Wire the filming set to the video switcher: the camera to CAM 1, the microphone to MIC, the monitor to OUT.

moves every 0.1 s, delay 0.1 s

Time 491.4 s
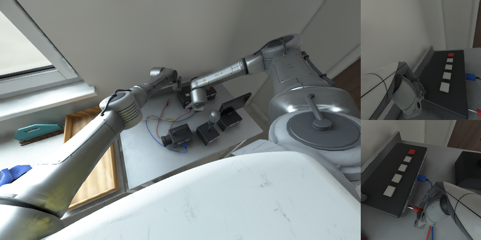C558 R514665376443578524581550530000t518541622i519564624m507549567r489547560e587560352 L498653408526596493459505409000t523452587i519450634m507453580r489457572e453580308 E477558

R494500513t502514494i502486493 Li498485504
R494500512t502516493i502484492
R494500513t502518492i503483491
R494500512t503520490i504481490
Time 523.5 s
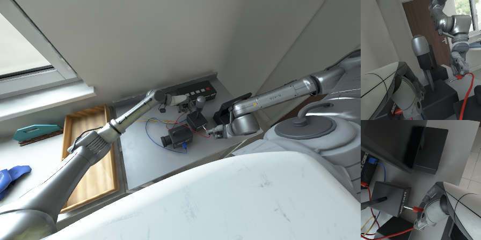C558 R538658325415553507552581526000t518539621i519562623m507549568r489546561e627552320 L515649357549586485418539459000t523452587i519448635m507453580r489457572e417610286 E477558

R500512501503502496500t500520491e502519496 L500512499
R500509501502502497500t500518493i504482490r499501499e500515497 L500511498
R500505500t499512496i502487494m500500499 L501510498500500500500
Rt499508498i502491496 L501508497
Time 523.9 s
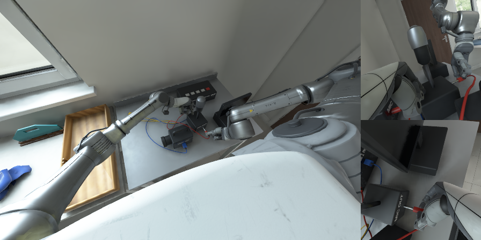C558 R539664326418556512557577529000t518539621i519562623m507549568r489546561e628560319 L517655357548586486418539459000t523452587i519448635m507453580r489457572e421612286 E477558

R499499499501500500500t499509497 L501511496
R500499500t499509497 L502514495
Rt499509496 L502515496
Rt499509496 Li499500500
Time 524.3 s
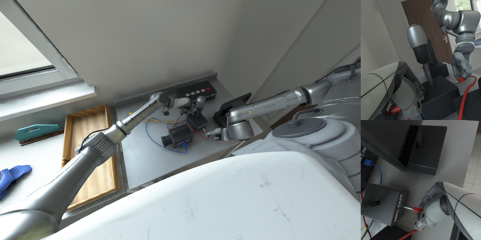C558 R539665327418556513557577530001t518539622i519563624m507549567r488547560e628561319 L518655358549586487418540459000t523452587i519448635m507453580r489457572e422612286 E477558

Rt499509496 Li499501500
Rt499509497
Rt499509497
Rt499509497
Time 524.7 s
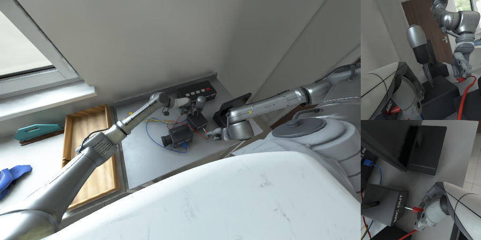C558 R539665327418556513557577529001t518539622i519563624m507549567r488547560e628561320 L518655358550586487418541460000t523452587i519448635m507453580r489457572e422612286 E477558

R499499500t499509497
R499500501t499509497
R499500501t499510497
Rt499510497
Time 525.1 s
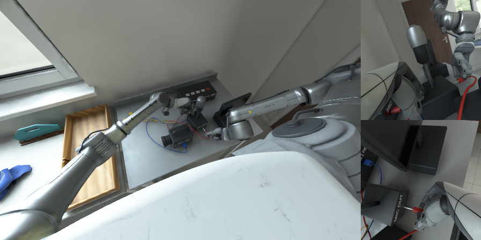C558 R539665327418556513557577529001t518538622i519563624m507549567r488547560e628562320 L518655358550586487418541460000t523452587i519448634m507453580r489457572e422612286 E477558

Rt499510497 Li500501500
Rt499509496
R500500500499499499500t499509496
R500502501498498499500t499509497 Li499499500
